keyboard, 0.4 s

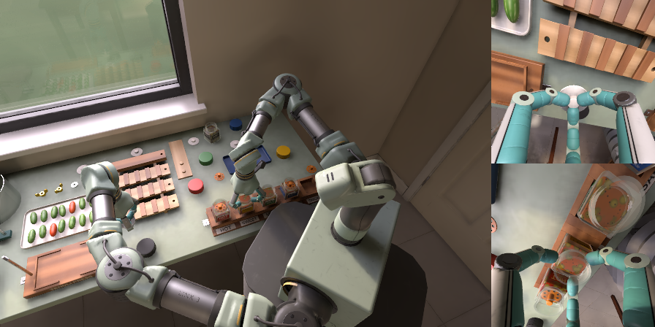R 4 856 559, 0 100 1, 33 1 -95, 45, tips 0 -33 135, 25 15 133, -26 14 133. L -382 844 463, 0 100 0, 42 0 91, 12, tips 0 15 132, 12 -7 132, -12 -7 132. Base. Camera 929, 1 76 65, 100 -1 0

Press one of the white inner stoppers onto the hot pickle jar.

R> r6 s1 z2 thumb 0 -20 13 index 15 11 7 middle -18 12 9 L> x12
